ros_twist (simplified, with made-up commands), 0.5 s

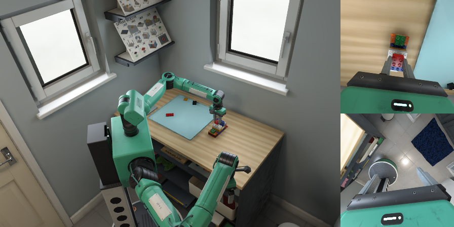R 447 -366 271, 0 0 -100, 0 -100 0, 110. L 648 313 108, 0 0 -100, -56 83 0, 30. Base. Camera 123 -1094 1374, 11 78 -62, 98 -20 -8

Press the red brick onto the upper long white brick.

right_twist: {linear: {x: 0.000, y: 0.000, z: 0.000}, angular: {x: 0.00, y: 0.00, z: 0.00}}
right_gripper: {position: 0.110}
left_twist: {linear: {x: 0.000, y: 0.000, z: -0.029}, angular: {x: 0.00, y: 0.00, z: 0.00}}
left_gripper: {position: 0.018}
cmd_vel: {linear: {x: 0.000, y: 0.000}, angular: {z: 0.000}}
